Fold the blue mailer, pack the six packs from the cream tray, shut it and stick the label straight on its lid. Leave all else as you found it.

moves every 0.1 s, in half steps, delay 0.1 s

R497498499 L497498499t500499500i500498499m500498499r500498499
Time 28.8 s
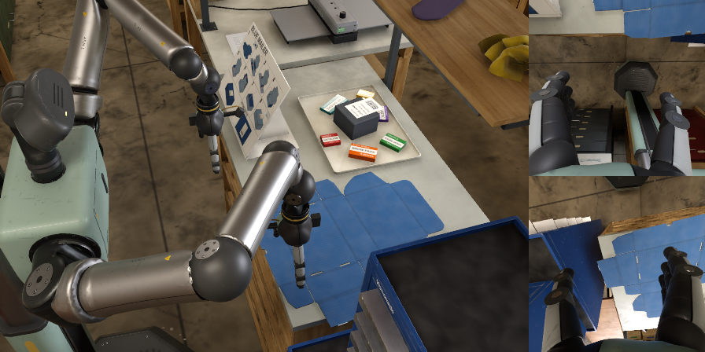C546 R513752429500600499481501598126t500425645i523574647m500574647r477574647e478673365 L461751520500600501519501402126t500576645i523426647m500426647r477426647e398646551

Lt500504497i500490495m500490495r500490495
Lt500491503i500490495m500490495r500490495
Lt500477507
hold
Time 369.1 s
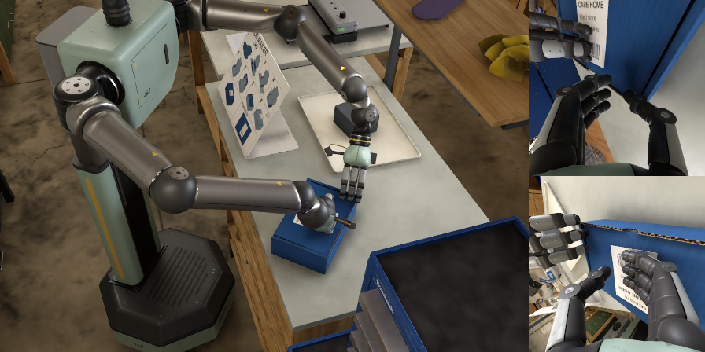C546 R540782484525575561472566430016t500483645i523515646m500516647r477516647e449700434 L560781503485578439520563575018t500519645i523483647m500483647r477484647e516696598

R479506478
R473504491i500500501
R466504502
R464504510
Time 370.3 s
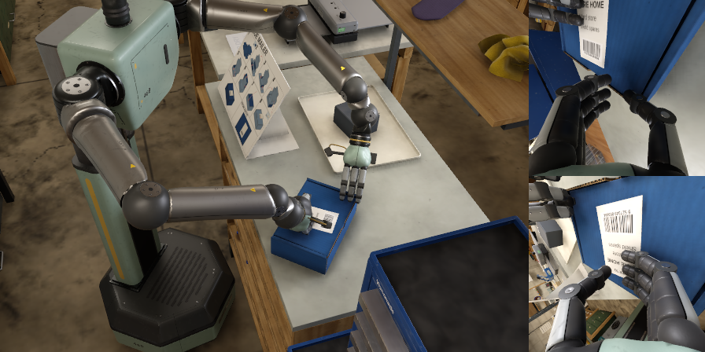C546 R525782485525575561472566430015t500483645i523515646m500515647r477515647e436700424 L560782503485578439520563575018t500519645i523483647m500483647r477484647e516696598

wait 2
L497498502
Rr500510502
L497498502
L497498502
hold
Rm500502500
R493500500t500498500i500502500m500504500r500512502 L498492504t500502500i500498500m500498500r500498500
R487466494t500495500i500506500m500508500r500517502 L500460512t500505500i500494500m500494500r500494500e502472508
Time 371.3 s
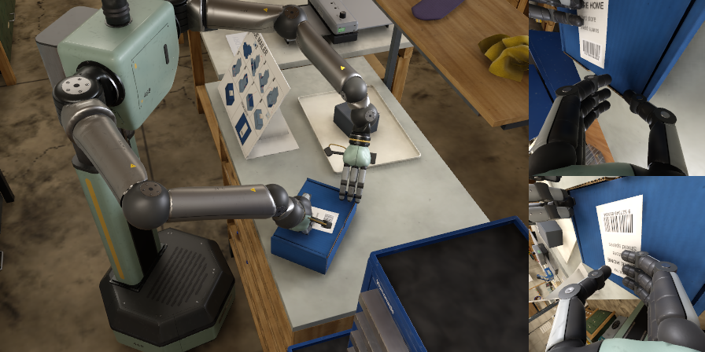C546 R525782485525575561472566430015t500483645i523515646m500515647r477515646e436700424 L560782503485578439520563575018t500519645i523483647m500483647r477484647e516696598

R481428484t500491500i500509500m500510500r500521501 L503428520t500509500i500491500m500491500r500491500
R475408471t500489500i500511500m500510500r500512499 L502410529t500511500i500489500m500489500r500489500
R469414465t500488500i500511500m500510500r500504499 L498412539t500512500i500489500m500488500r500489500
R468418459t500488500i500512500m500510500r500502499 L501412544t500510500i500490500m500490500r500490500
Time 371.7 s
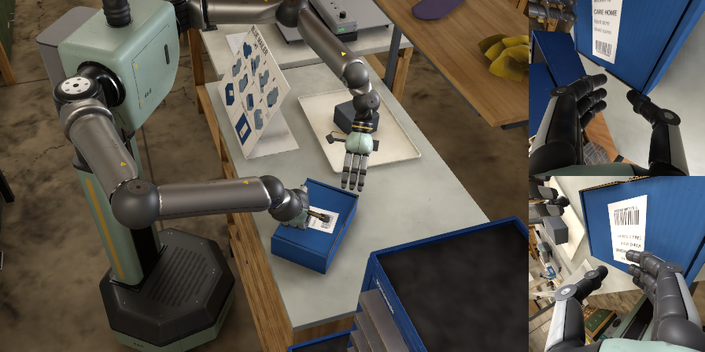C546 R521770481525575561472566430032t500476645i523523646m500525647r477533648e431694420 L560769507485578439520563575032t500526645i523475647m500476647r477476647e517688604

R470424459t500488500i500512501m500511500r500505500 L502420541t500507500
R483454475t500487500i500512500m500511500r500508500 L501452525
R493484493t500487500i500512500m500512500r500510500
Rm500508500 L498500501
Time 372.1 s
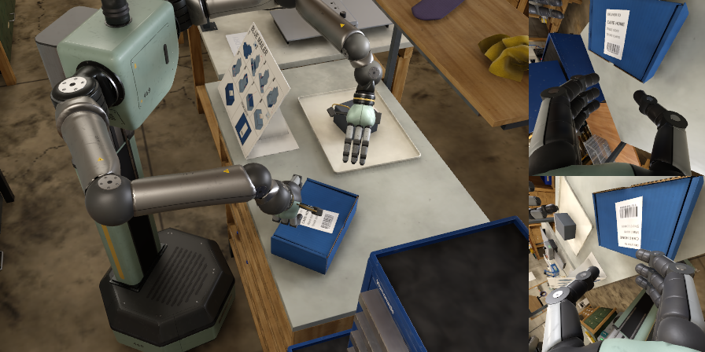C546 R516755473525575561472566430057t500463645i523537647m500537647r477538647e423687416 L561753514486578439520563575051t500535645i523466647m500466647r477466647e516679613

hold
hold
hold
R495496503
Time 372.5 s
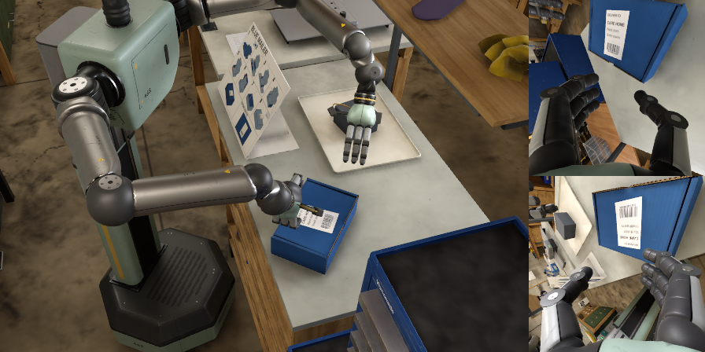C546 R516755473525575561472566430073t500454645i523545647m500545647r477544647e423687416 L561754514485578439520563575052t500535645i523466647m500466647r477466647e516679612

hold
hold
hold
L498498504
R498498504
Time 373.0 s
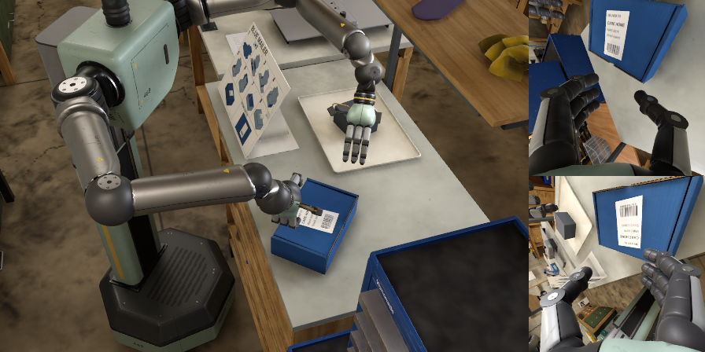C546 R516755473525575561472566430074t500453645i523545647m500545647r477545647e423687416 L561753514485578439520563575052t500535645i523466647m500466647r477466647e516679612

hold
hold
hold
hold
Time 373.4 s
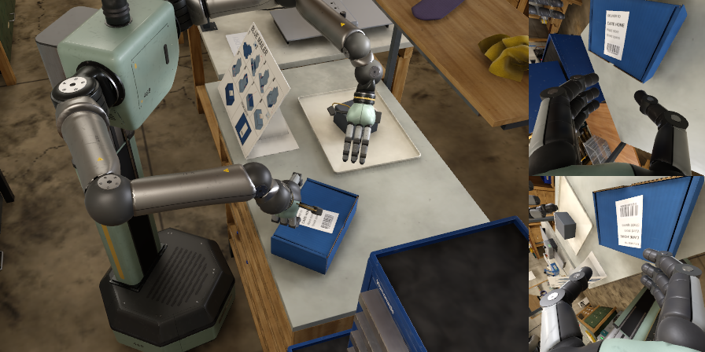C546 R516755474525575561472566430074t500453645i523545647m500545647r477545647e423687416 L561753515485578439520563575052t500535645i523466647m500466647r477466647e516679613

hold
hold
hold
hold
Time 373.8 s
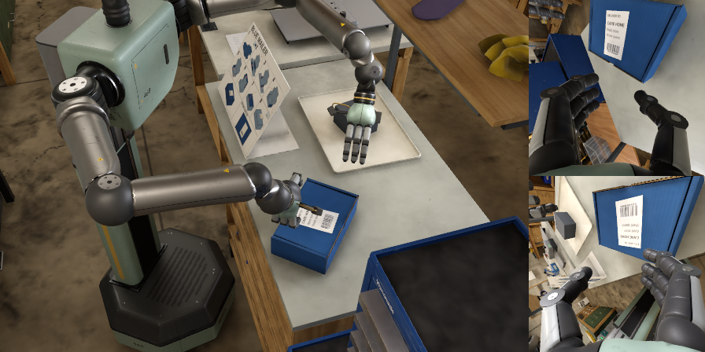C546 R516755473525575561472566430074t500453645i523545647m500545647r477545647e423687416 L561753514485578439520563575052t500535645i523466647m500466647r477466647e516679613

hold
hold
hold
hold
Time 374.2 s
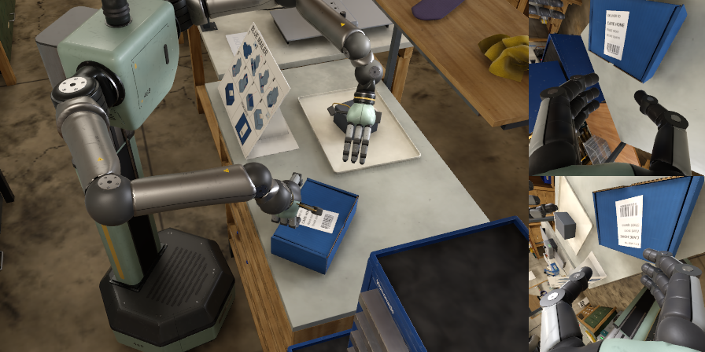C546 R516755473525575561472566430074t500453645i523545647m500545647r477545647e423687416 L561753515485578439520563575052t500535645i523466647m500466647r477466647e516679613

done
